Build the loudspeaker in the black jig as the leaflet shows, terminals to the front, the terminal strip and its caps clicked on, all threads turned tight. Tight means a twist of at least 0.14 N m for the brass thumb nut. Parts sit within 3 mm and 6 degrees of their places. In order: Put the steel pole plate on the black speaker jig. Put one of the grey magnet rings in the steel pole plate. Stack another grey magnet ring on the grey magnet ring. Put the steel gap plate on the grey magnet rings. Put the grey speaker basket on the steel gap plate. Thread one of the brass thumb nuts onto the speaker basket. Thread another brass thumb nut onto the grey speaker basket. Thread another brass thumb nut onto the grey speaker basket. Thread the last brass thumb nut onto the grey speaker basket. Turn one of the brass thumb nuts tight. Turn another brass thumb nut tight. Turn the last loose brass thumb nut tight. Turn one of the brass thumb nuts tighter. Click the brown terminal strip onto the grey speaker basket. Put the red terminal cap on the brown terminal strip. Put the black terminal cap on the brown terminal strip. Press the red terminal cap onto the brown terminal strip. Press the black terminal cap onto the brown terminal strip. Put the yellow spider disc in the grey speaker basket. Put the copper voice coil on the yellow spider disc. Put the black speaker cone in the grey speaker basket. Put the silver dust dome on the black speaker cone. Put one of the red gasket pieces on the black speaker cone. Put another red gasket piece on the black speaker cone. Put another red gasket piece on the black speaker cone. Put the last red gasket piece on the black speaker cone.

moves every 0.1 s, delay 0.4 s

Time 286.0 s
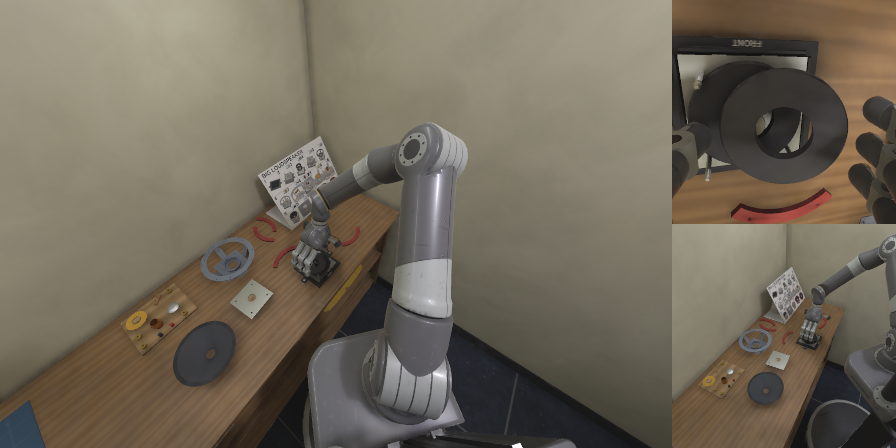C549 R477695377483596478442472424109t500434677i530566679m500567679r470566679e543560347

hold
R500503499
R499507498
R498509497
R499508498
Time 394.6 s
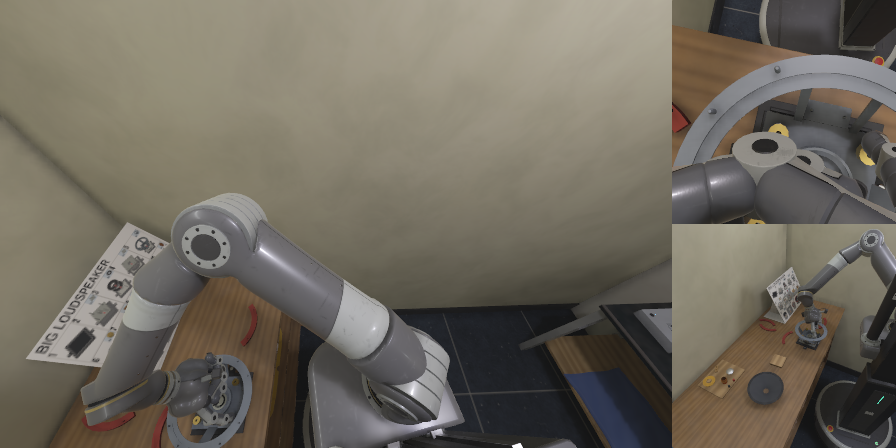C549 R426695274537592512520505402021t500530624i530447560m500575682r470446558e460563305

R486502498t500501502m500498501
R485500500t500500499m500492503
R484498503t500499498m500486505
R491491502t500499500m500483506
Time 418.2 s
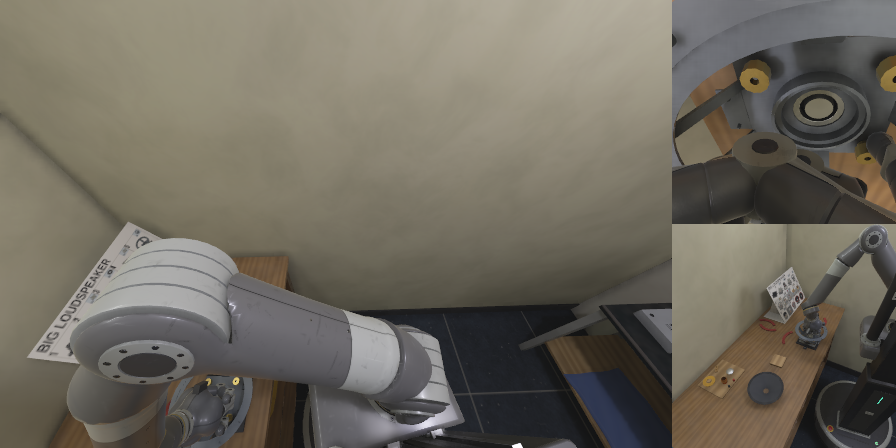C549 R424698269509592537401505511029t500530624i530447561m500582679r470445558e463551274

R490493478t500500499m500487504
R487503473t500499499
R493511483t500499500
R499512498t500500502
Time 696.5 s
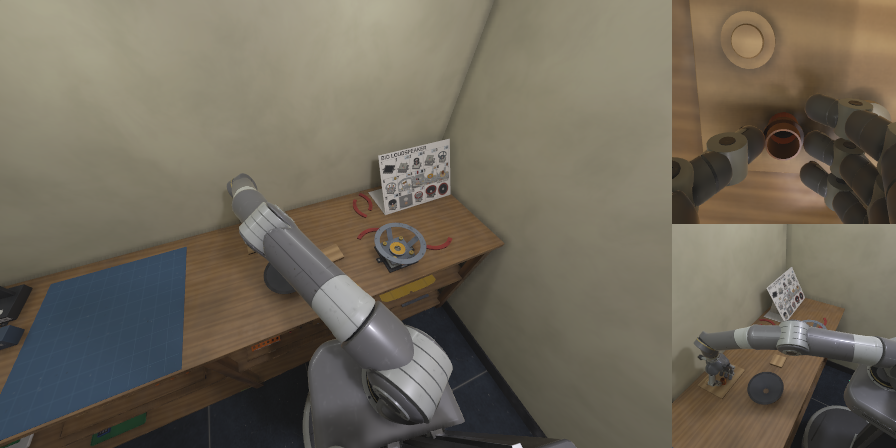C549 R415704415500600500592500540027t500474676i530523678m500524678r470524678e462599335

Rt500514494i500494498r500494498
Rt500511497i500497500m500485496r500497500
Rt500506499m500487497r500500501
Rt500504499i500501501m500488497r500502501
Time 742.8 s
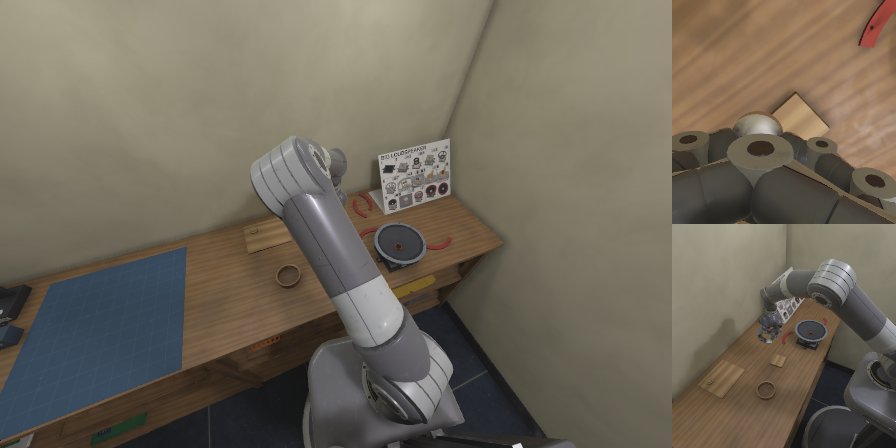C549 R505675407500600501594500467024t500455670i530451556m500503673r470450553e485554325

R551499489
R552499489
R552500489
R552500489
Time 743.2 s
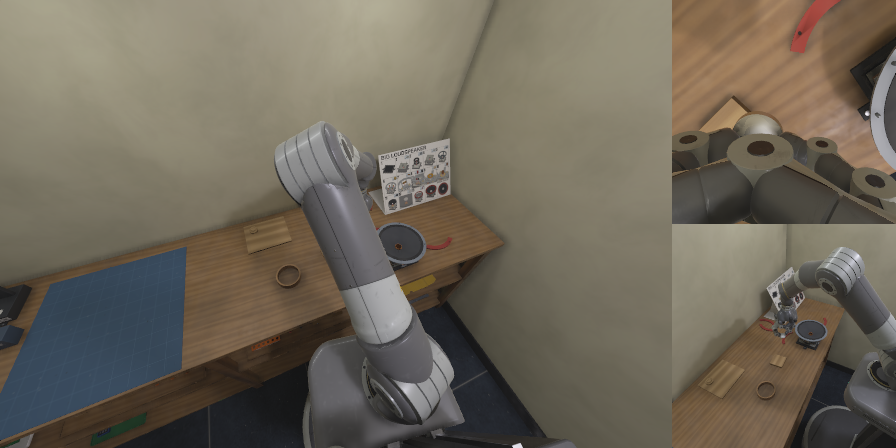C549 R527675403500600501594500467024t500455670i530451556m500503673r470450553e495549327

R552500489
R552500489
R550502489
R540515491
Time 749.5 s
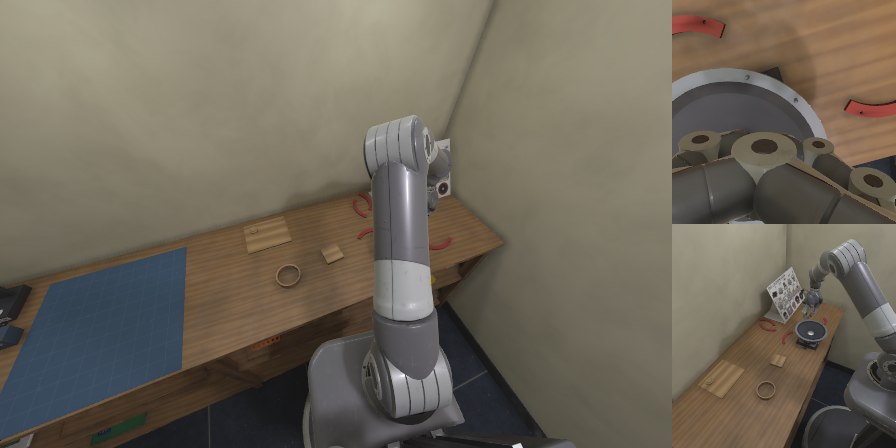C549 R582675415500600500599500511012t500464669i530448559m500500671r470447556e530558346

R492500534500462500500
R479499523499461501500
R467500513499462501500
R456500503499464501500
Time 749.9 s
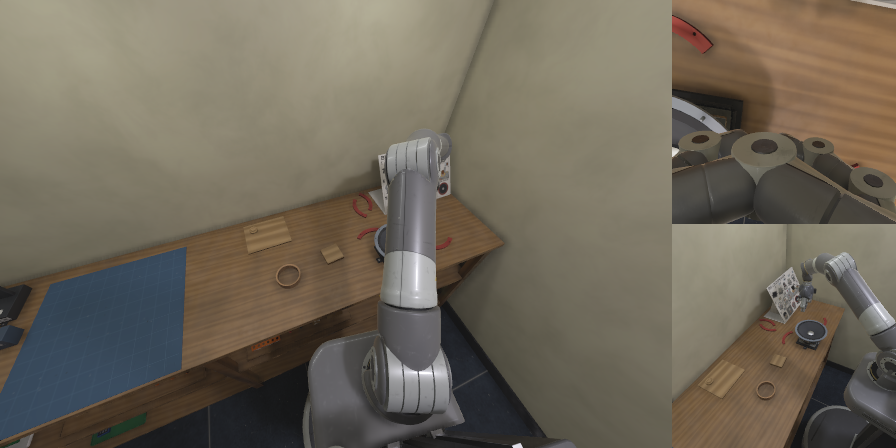C549 R588675435501600497580501560012t500464669i530448559m500500671r470447556e542573355

R448499495499466501500
R446500489498468501500e473480491
R446503487498470501500
R447509487498471501500
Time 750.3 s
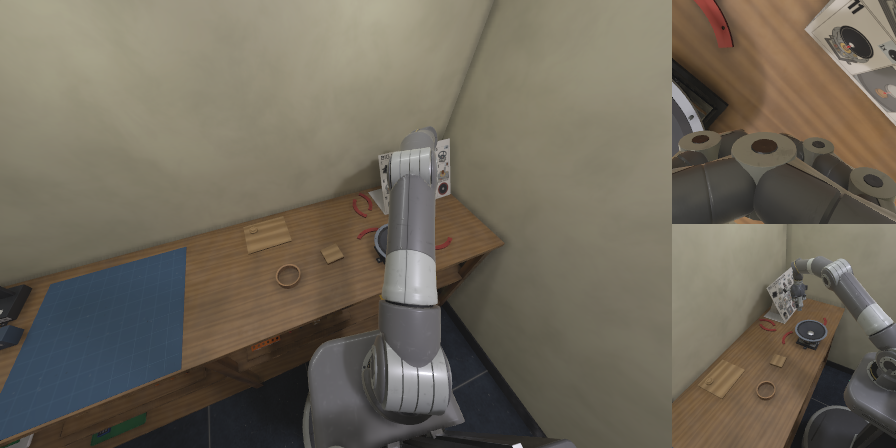C549 R574675442501600495534504594012t500464669i530448559m500500671r470447556e540576357

R451515487498473501500
R461528490498479501500
R473541494498485501500
R487550497499492501500
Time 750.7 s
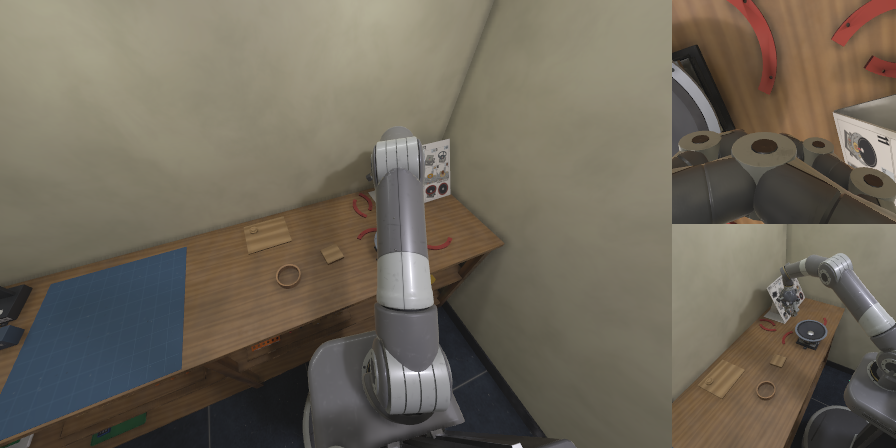C549 R551677437503600494487506599012t500464669i530448559m500500671r470447556e529568353

R496551499
R500542499
R501530500
R501515500
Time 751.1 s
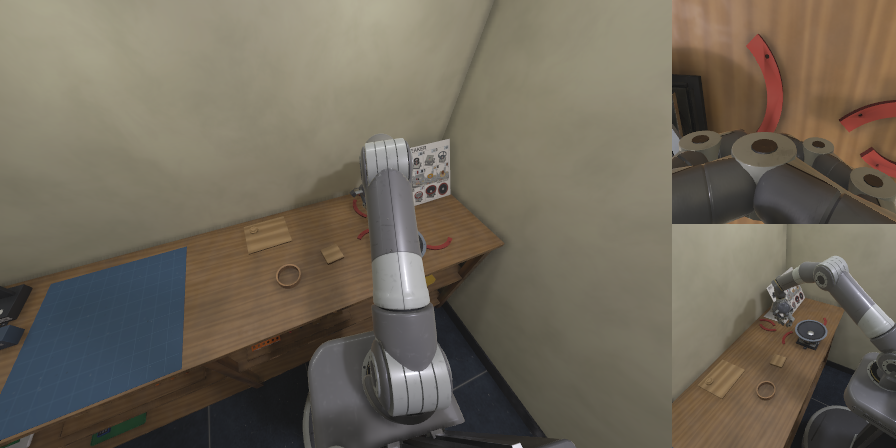C549 R538693434503600492463508593012t500464669i530448559m500500671r470447556e525573355

hold
hold
R500500500
hold
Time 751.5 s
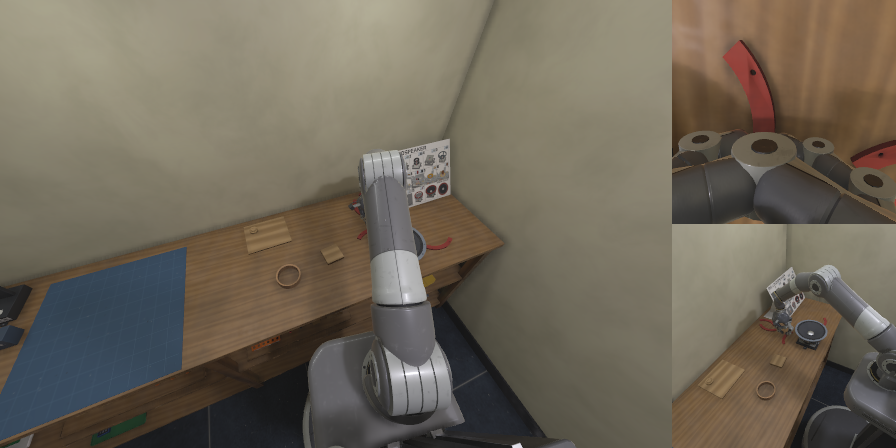C549 R538707433503600492463508593012t500464669i530448559m500500671r470447556e526580359

hold
R500500500
hold
hold
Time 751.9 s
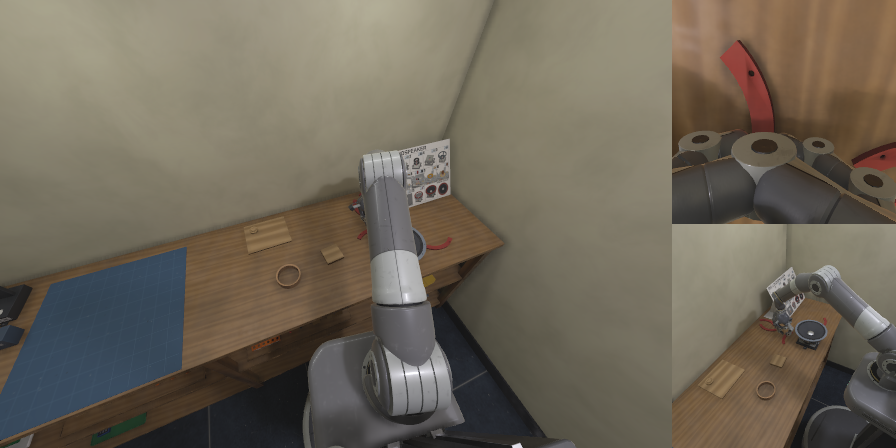C549 R538707434503600493463508593012t500464669i530448559m500500671r470447556e526580359

Rt500504500m500498498
hold
hold
hold
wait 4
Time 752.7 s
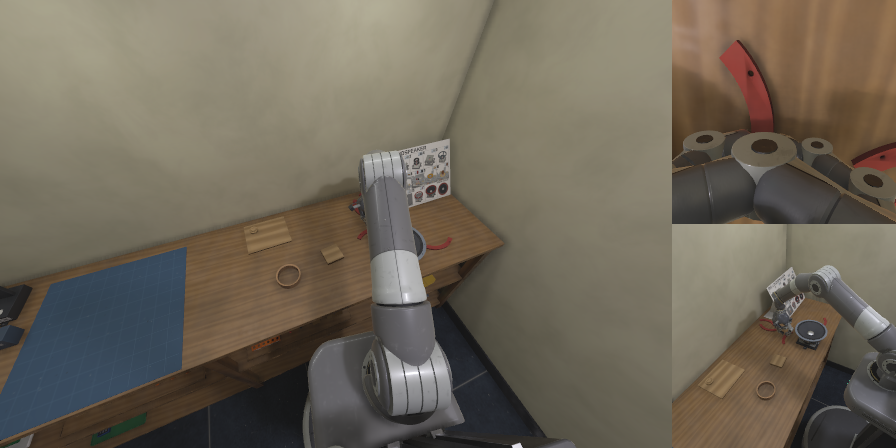C549 R538707434503600493463508593006t500468669i530448559m500498669r470447556e526580359

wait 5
R501504500496500499500t500499499
R501507499494500498500
R500508500495500498500
R500505500497500498500t500500499
R500504500t500501499
R500504500
Rt500501499
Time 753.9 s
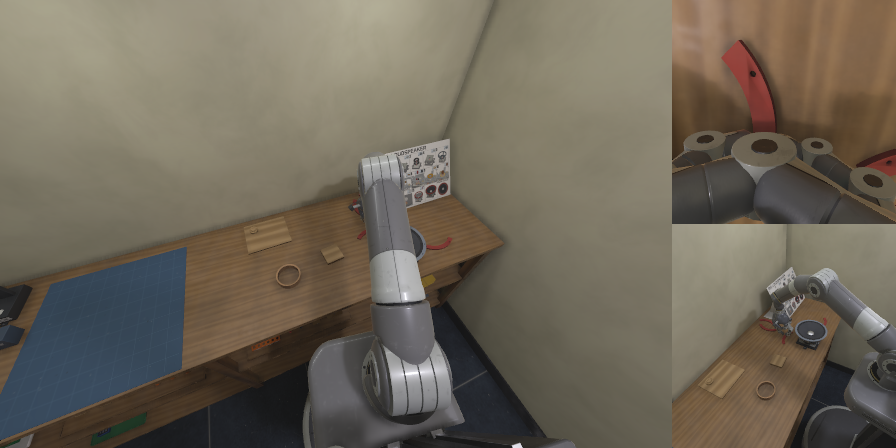C549 R538710433505599486464514592007t500468668i530448559m500498669r470447556e525586361

Rt500501499m500501501
Rt500501499m500502502
Rt500501499
Rm500503502
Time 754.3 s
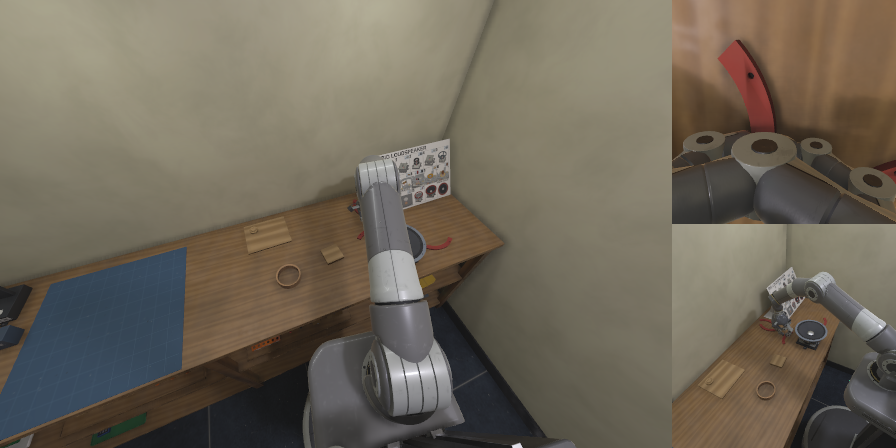C549 R538711433506599485464516592005t500469667i530448559m500497668r470447556e524587362

hold
R500502500t500504500m500499498
Rm500498498
Rt500503500m500497498
Rm500496497
Rt500502499m500498498
R500500500m500499499
Rt500501499
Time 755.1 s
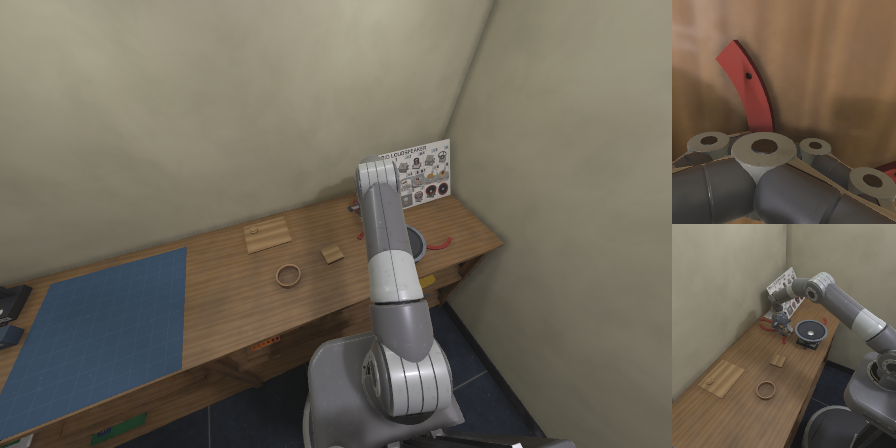C549 R538711433506599485464516592000t500473666i530448559m500496667r470447556e524588362

hold
Rt500500501
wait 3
R500499500
R500498500
R500498500
R500498500
R500498500
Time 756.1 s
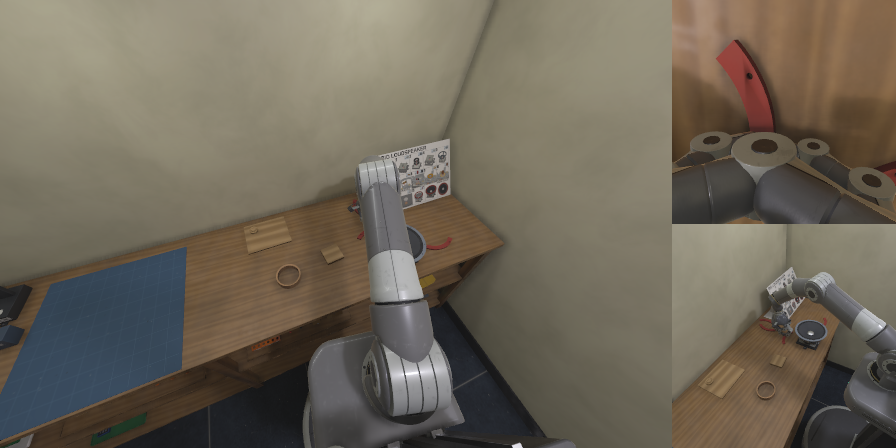C549 R538711433506599485464516592000t500473666i530448559m500495666r470447556e524588362

R500498500
hold
hold
hold
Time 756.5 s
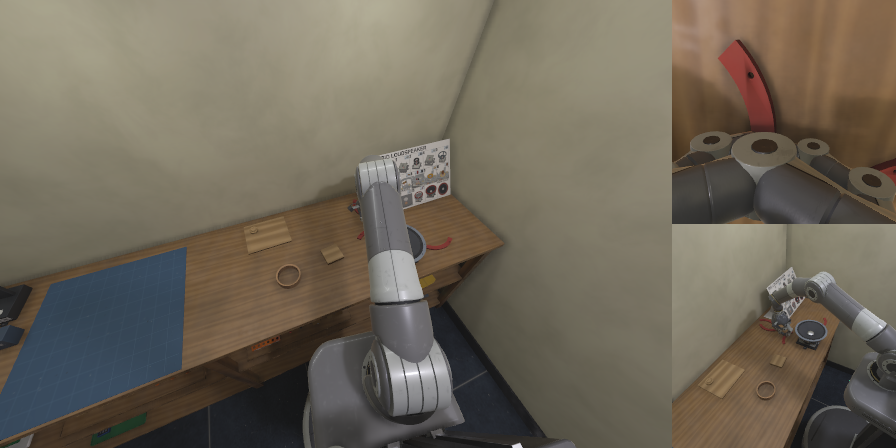C549 R538710433506599485464516592000t500473666i530448559m500495666r470447556e524587362

hold
Rt500495501m500503502
hold
Rt500495501
Rt500495500m500502502
Rt500495500
Rt500497500
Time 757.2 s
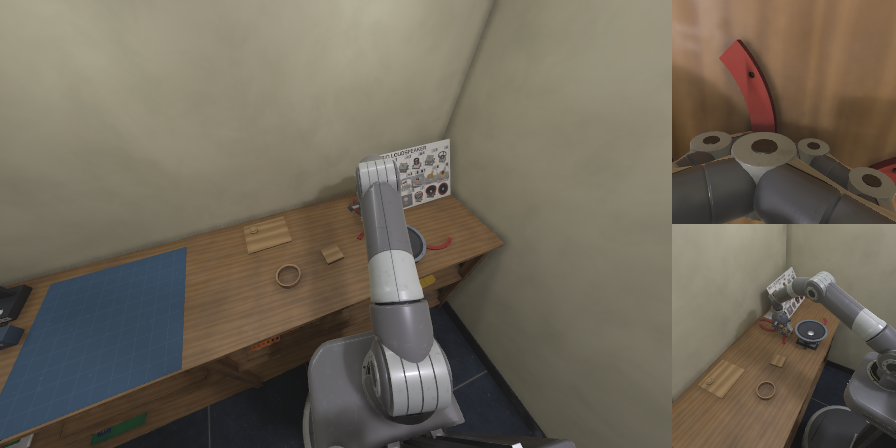C549 R538710433506599485464516592001t500471666i530448559m500496667r470447556e524587362

Rm500501502
hold
Rm500501501
hold
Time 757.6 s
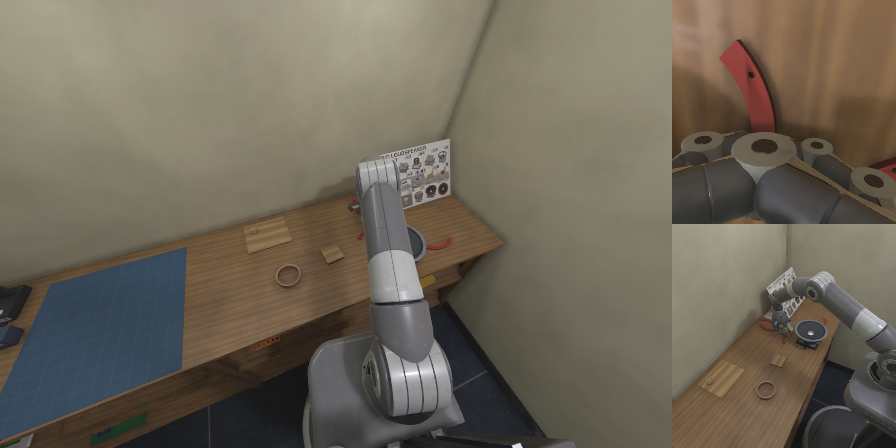C549 R538710433506599485464516592010t500465667i530448559m500499670r470447556e524587362

hold
R500500498504501502500
R501500497509501504500
R502499496514500505500
R502499496516500506500
R501500496515500506500
R502500497512500505500
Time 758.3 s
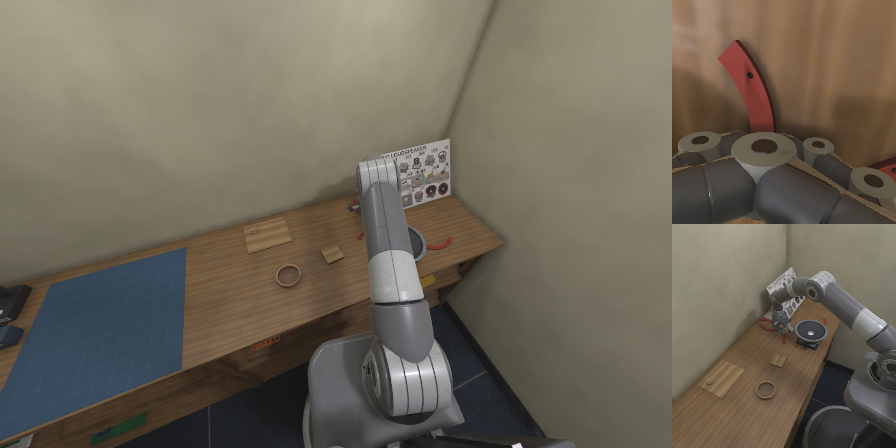C549 R538710433503600492464509593011t500465667i530448559m500500670r470447556e526582360

R502500497507500503500
R501500498503500502500
R500500499
hold
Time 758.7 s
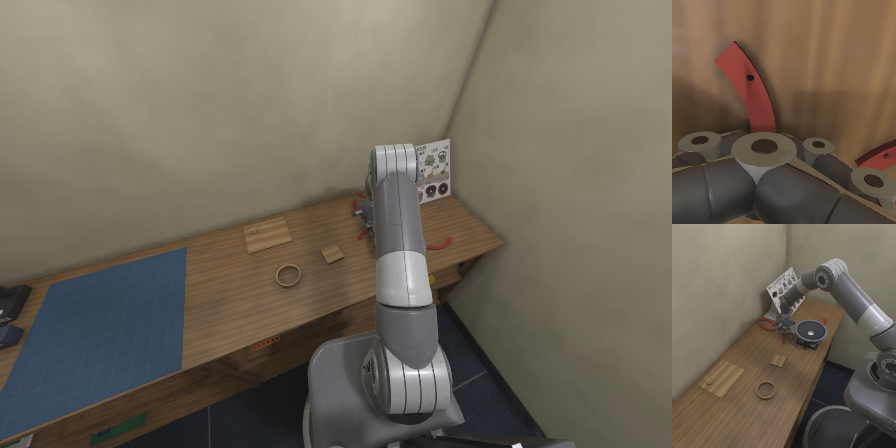C549 R539710432495599513464486592011t500465667i530448559m500500670r470447556e533571355

hold
Rt500508499
hold
Rt500508499
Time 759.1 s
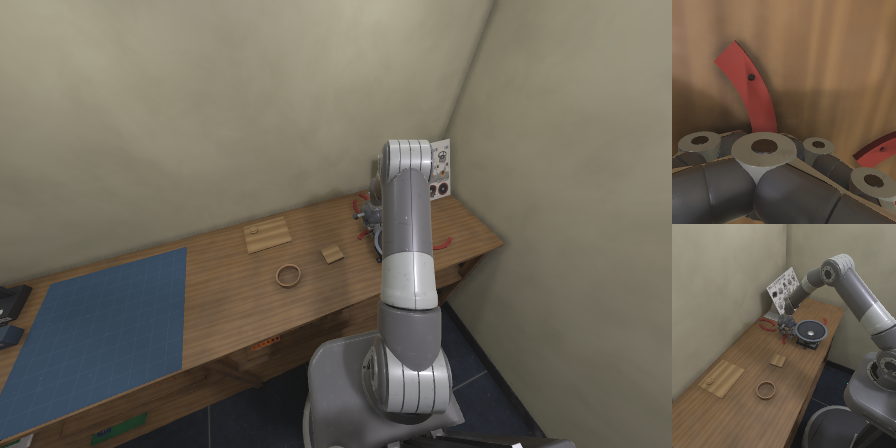C549 R539710432494599516464483592011t500465667i530448559m500500670r470447556e535570354

Rt500508498
Rt500508498m500498500
Rt500508498m500496499
Rt500508498
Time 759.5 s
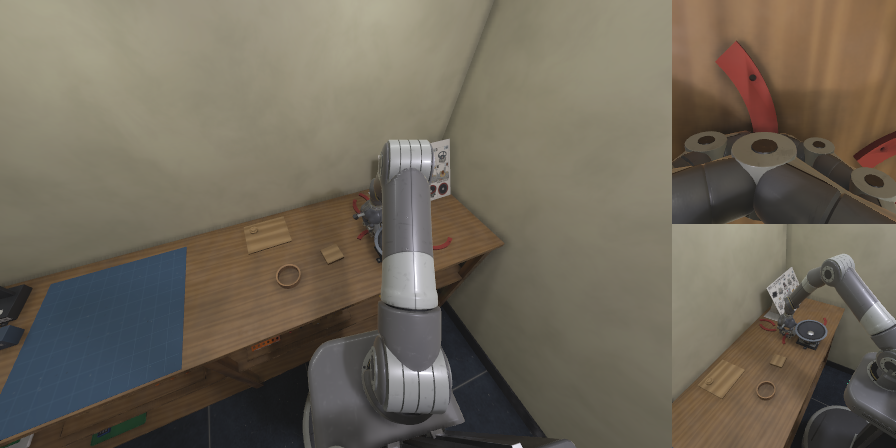C549 R539710432494599516464483592007t500471666i530448559m500501671r470447556e535570354

Rt500508498m500495497
Rt500508498
hold
hold
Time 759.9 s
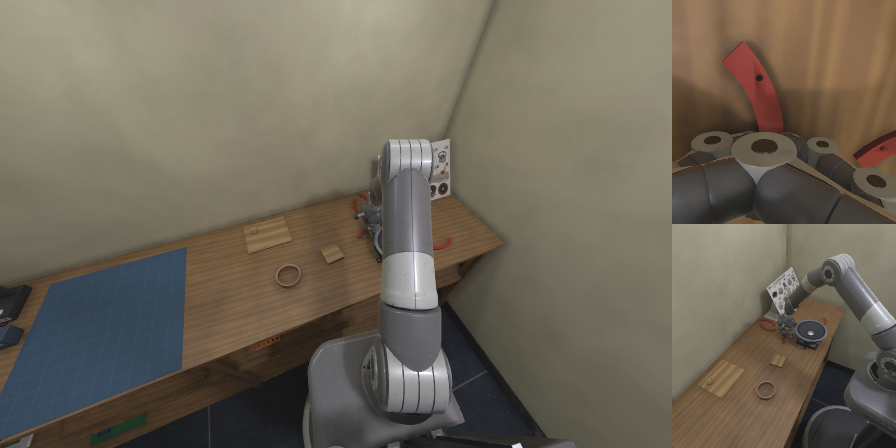C549 R539710432494599516464483592006t500474666i530448559m500504673r470447556e535569354

hold
R500501501
R500500501
R500499500
R500498500
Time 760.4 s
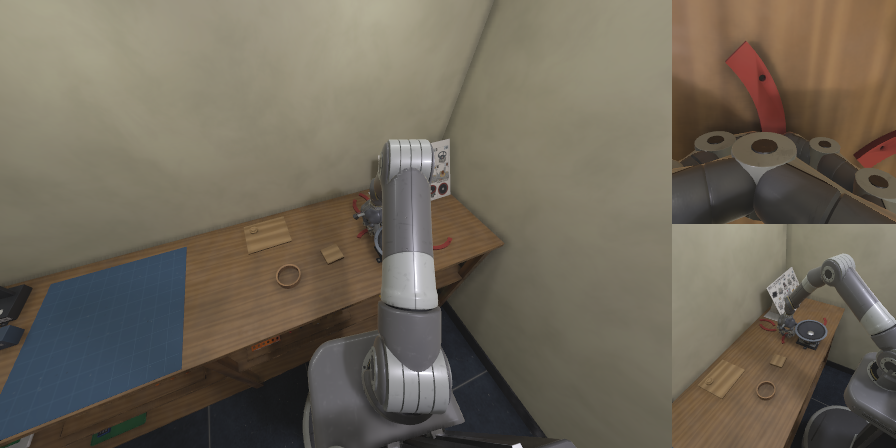C549 R539710432494599516464483592006t500476667i530448559m500505673r470447556e535569354

R500497500
hold
hold
hold
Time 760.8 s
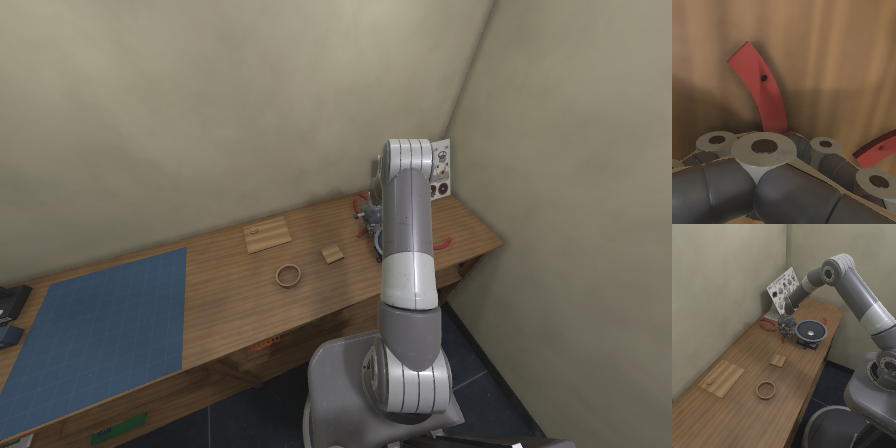C549 R539710432494599516464483592006t500477666i530448559m500506673r470447556e535569354

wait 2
R498491504
R496481508
R496468509
R497460507
R499453504
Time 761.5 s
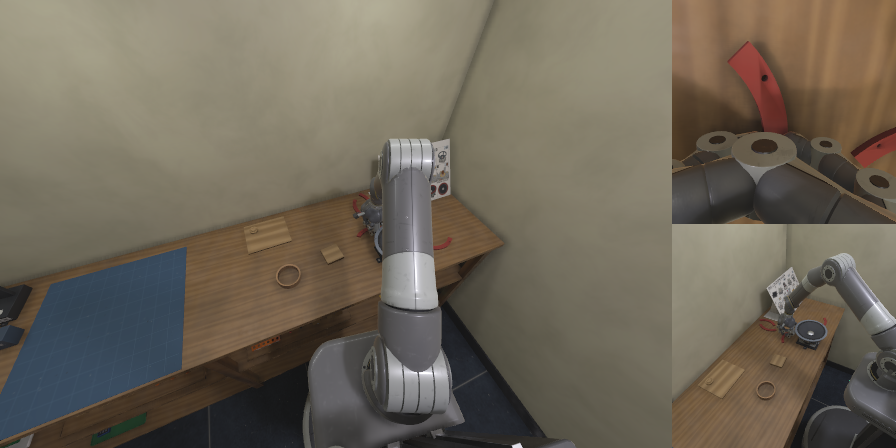C549 R539709432494599516465483592006t500477666i530448559m500506674r470447556e535568353

R501449500500501500500
R503448495498507501500
R506450490496513501500
R509455485495522502500
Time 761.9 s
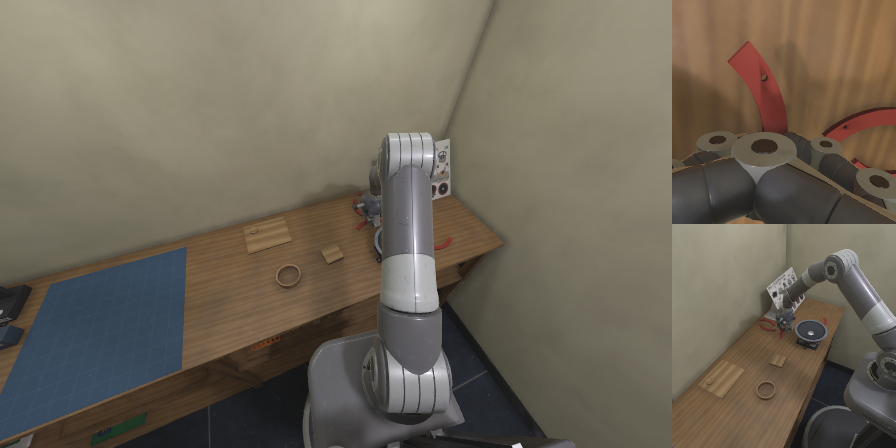C549 R538694435494599516464483592006t500477666i530448559m500506674r470447556e533561348

R512462479494530502500
R515471476493535502500e486487484
R515480475492536501500
R515488475492536500500
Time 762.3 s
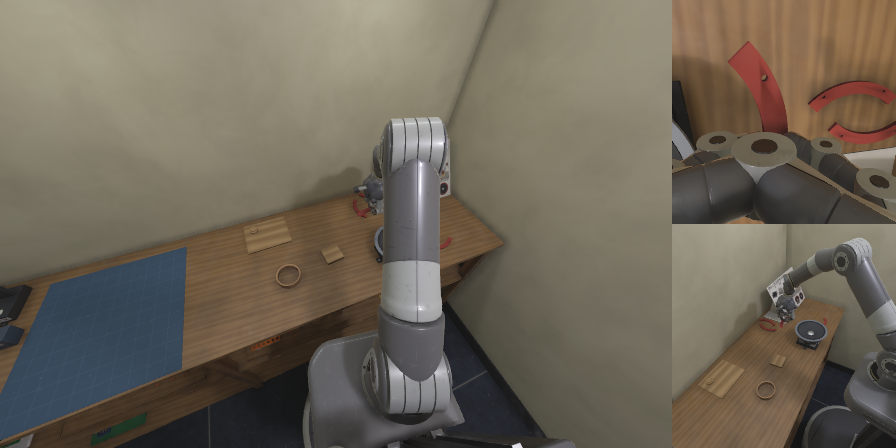C549 R540669431495599514484486598006t500477666i530448559m500506674r470447556e531549338

R516492475493537500500
R516495475493537499500
R515497475493536498500
R515499475494536497500
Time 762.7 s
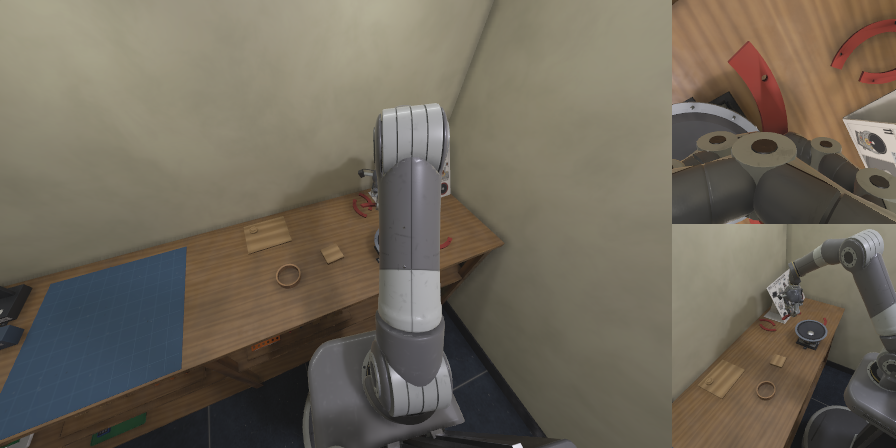C549 R546659422497600507530494595006t500477666i530448559m500506674r470447556e525544331

R516500475495536496500
R515500475495536496500
R515500475495536495500
R515500475495536494500
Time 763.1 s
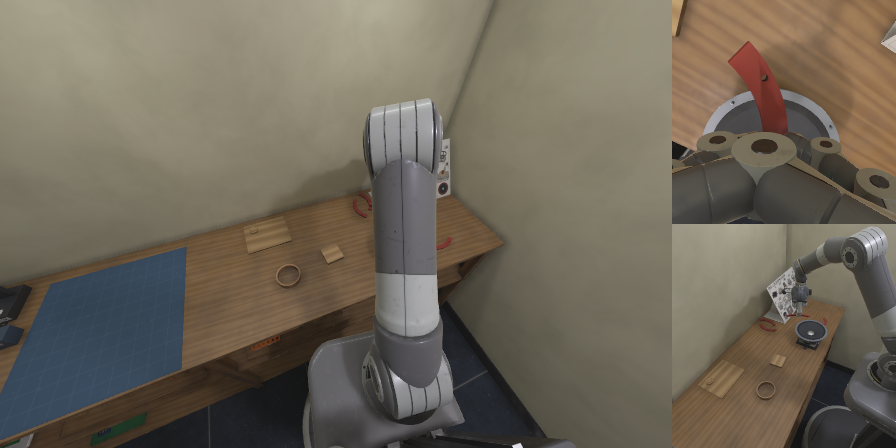C549 R553657410500600498576501565006t500477666i530448559m500506674r470447556e522542329

R515501475495535494500
R515501475496535493500
R515501475496536492500
R515502475497535491500
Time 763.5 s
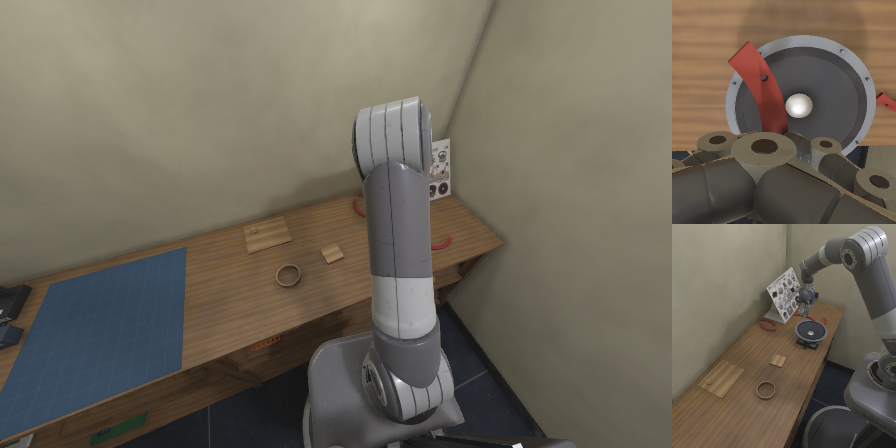C549 R559657399504599490599498515006t500477666i530448559m500506674r470447556e518542327

R515503475497535490500
R515504476497535490500
R515507476497535490500
R514513476498534489500
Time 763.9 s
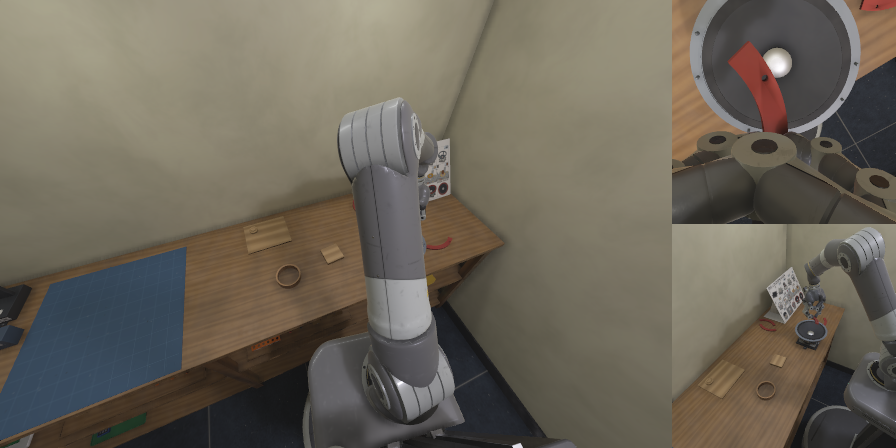C549 R566658388506598482591487461006t500477666i530448559m500506674r470447556e513543328

R513521477498530489500
R508534486499518493500
R503544496499506497500
R501539500
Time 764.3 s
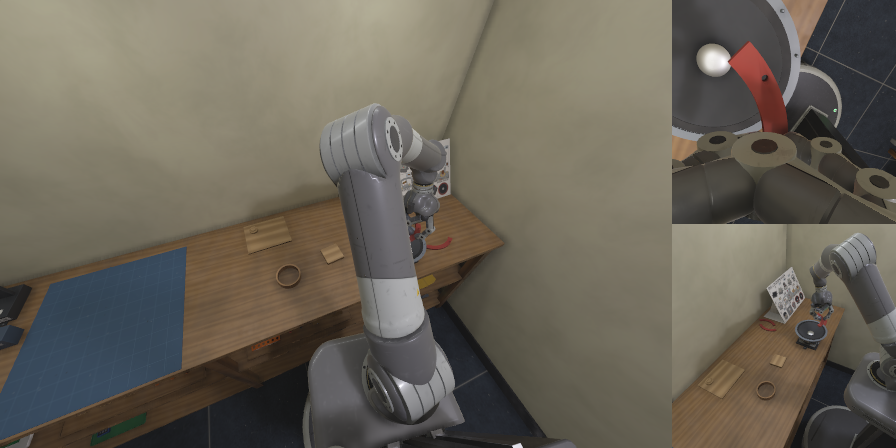C549 R573661375510596474550472418006t500477666i530448559m500506674r470447556e506548331

R500528500
R500514499
hold
hold
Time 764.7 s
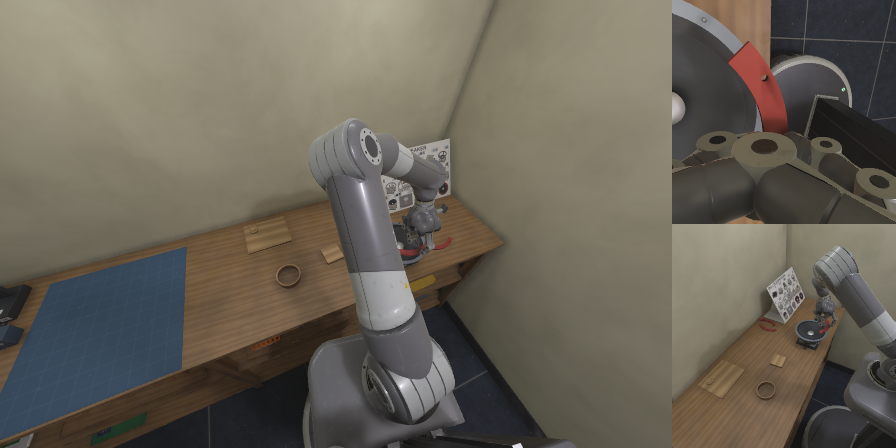C549 R576676371511595470534468412006t500477666i530448559m500506674r470447556e503558340

hold
hold
R499503501
R498505502499500500500
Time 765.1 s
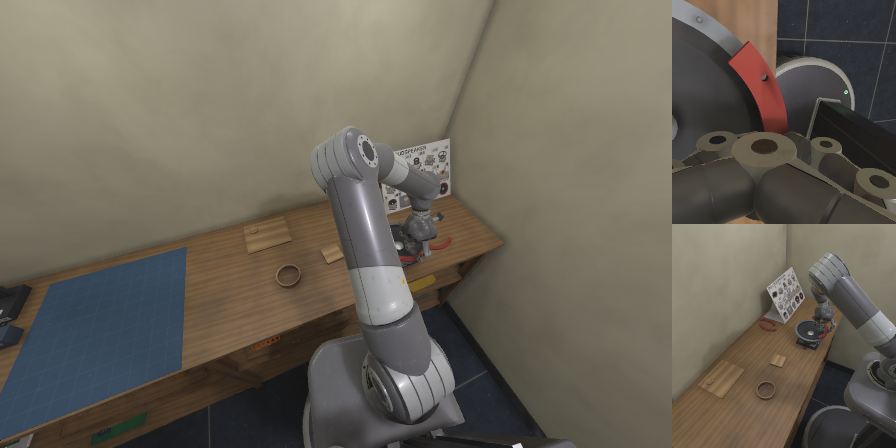C549 R576681371512595470534468412006t500477666i530448559m500506674r470447556e504560342

R499505501
R500505500
R500505499
R500504500
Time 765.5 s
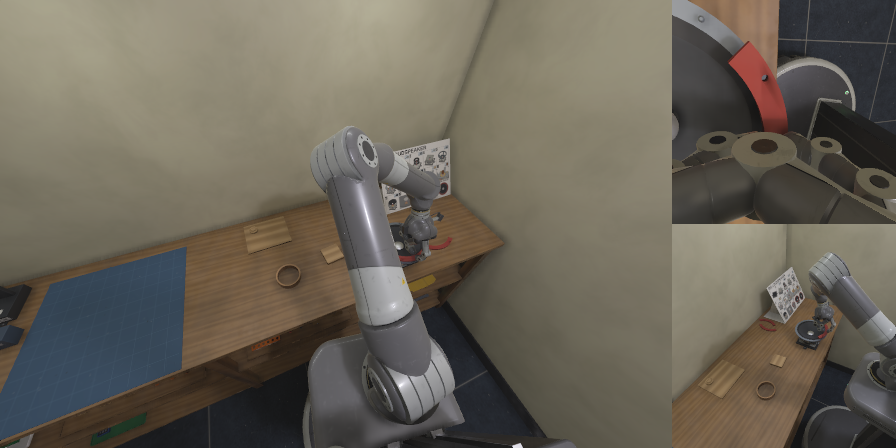C549 R575682372512595470534467412006t500477666i530448559m500506674r470447556e503561343

hold
R500501500
hold
hold
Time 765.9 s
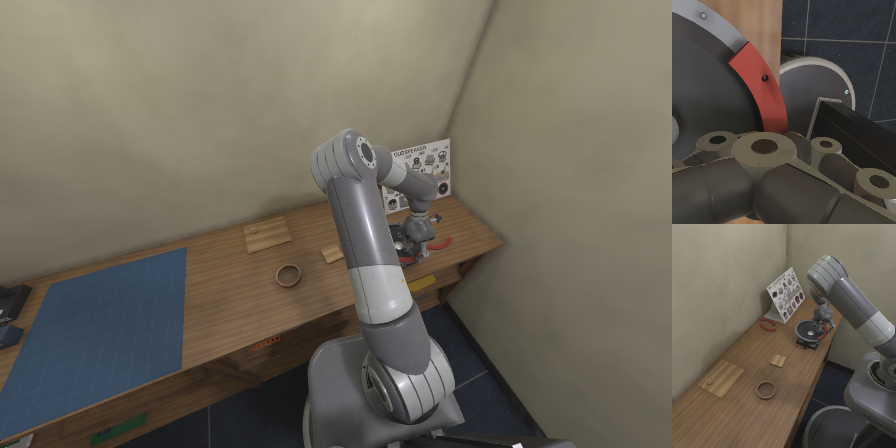C549 R575684372512594469534467412006t500477666i530448559m500506674r470447556e503562344

hold
Rt500493502m500502502
Rt500494501m500500501
hold
Rt500495500m500500501
Rt500495500m500500501
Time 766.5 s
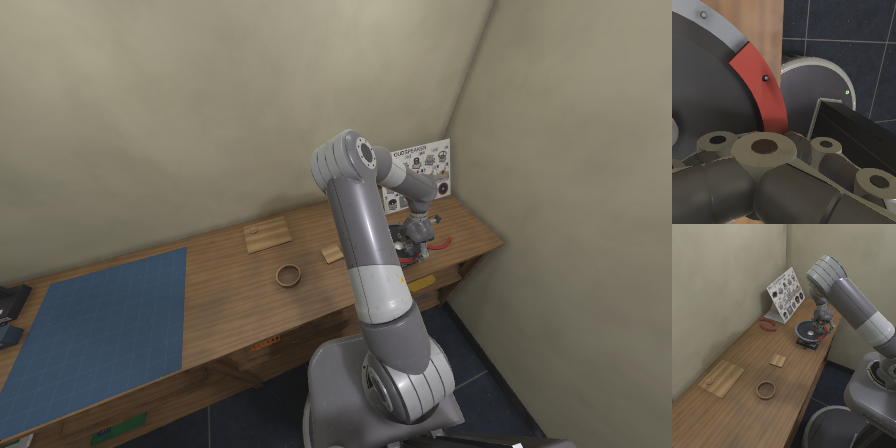C549 R575685372512594469534467412006t500477666i530448559m500506674r470447556e503562344

Rt500495500
Rt500495500m500501501
Rt500496500m500502502
Rt500497500m500503502
